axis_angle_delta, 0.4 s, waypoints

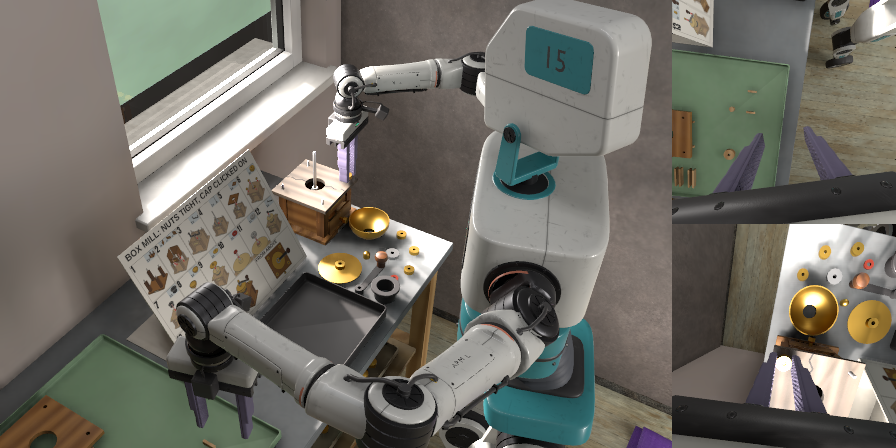R 464 -417 131, -1 0 -100, 24 97 0, 24. L 470 399 227, 0 0 -100, -100 3 0, 64. Base. Camera 137 1009 1215, 18 -74 -65, -97 -24 0

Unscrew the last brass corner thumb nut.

right position: 0.1 0.1 0.1; rotation: 0.01 -0.04 1.00 12.0; gripper: 3.9
left position: 0.0 0.1 0.0
base: 0.0 0.0 0.0
